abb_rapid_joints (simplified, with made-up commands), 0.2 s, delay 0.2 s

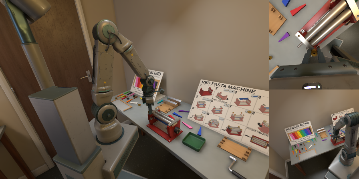R joints 32 8 -3 142 1 30 -148, 306 -168 904, 0 0 -100, -92 -39 0, 22. Torso joints 491. Base. Camera -367 -414 1371, 82 42 -38, 40 -91 -13
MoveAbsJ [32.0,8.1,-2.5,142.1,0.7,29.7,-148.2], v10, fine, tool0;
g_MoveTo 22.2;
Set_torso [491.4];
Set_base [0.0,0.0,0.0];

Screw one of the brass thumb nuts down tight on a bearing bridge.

MoveAbsJ [24.3,8.4,-10.3,141.7,2.4,30.1,-93.3], v200, fine, tool0;
g_MoveTo 0.5;
Set_base [0.1,0.0,0.0];
